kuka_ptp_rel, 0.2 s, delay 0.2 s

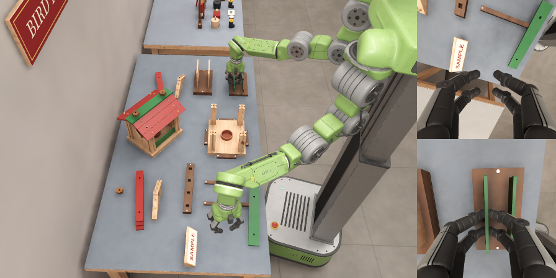R joints 13 4 57 16 147 87 -52, 544 -336 40, 3 -13 -99, -96 -26 0, 0, tips 18 -7 146, 18 8 146, -18 8 146, -18 -7 146. L joints 51 -10 78 36 47 -130 28, 365 543 200, 0 0 -100, -85 -52 0, 23, tips 19 19 146, 18 -19 146, -18 -19 146, -18 19 146. Torso joints 825. Base. Camera 290 1022 1254, 17 -60 -78, -96 -29 1

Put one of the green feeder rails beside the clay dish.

R: PTP_REL {A1 -2.47, A2 -4.84, A3 5.14, A4 5.25, A5 -2.39, A6 6.46, A7 -0.89}
L: PTP_REL {A1 -0.03, A2 0.09, A3 -0.72, A4 0.19, A5 -0.48, A6 0.72, A7 -0.44}
L: GRIP(22.4)
SET_torso({t1 4.2})
